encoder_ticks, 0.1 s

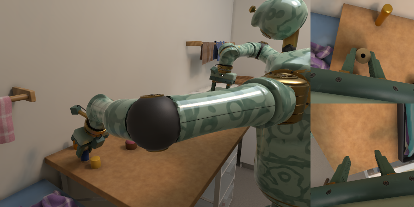R joints 131 55 -102 136 -110 103 -43, 387 -205 1002, 14 0 -99, 99 -1 14, 55. L joints 103 68 -102 95 -126 57 21, 625 412 897, 58 -1 -81, -2 -100 0, 28. Torso joints 244. Base. Camera 48 774 1238, 58 -77 -26, -80 -60 -1
3543,2679,884,3596,801,3215,1562,55,3224,2818,892,3134,613,2698,2283,28,244,0,0,2048

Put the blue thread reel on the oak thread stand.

3543,2679,884,3596,801,3215,1562,55,3255,2825,904,3142,625,2742,2252,0,244,0,0,2048
